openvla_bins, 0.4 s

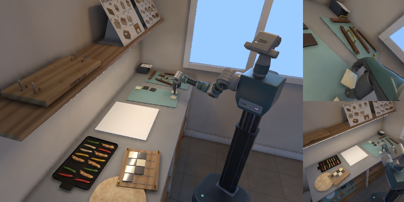R 213 -95 1994, -3 85 53, 7 -52 85, 62, tips 15 8 124, 23 86 125, 6 86 125, -10 40 66, -22 39 59. Base. Camera 1009, 3 -84 -53

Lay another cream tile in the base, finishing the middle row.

127 135 131 128 128 128 167 128 128 128 128 128 128 128 128 128 128 128 128 128 128 128 128 128 128
